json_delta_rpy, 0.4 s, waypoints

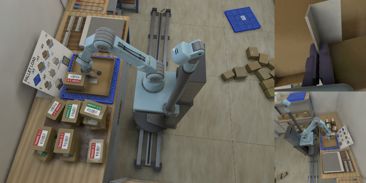R 528 -4 111, 1 9 -100, 1 100 9, 2. Base. Camera 118 622 1391, 4 -39 -92, -99 -10 0

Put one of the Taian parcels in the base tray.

{"arm": {"position": {"x": -1.3, "y": 3.5, "z": -19.3}, "rotation": {"roll": -5.7, "pitch": -0.3, "yaw": -0.5}, "grip": 0.00}, "base": {"forward": -0.2, "left": 0.5, "turn_left": 0.0}}
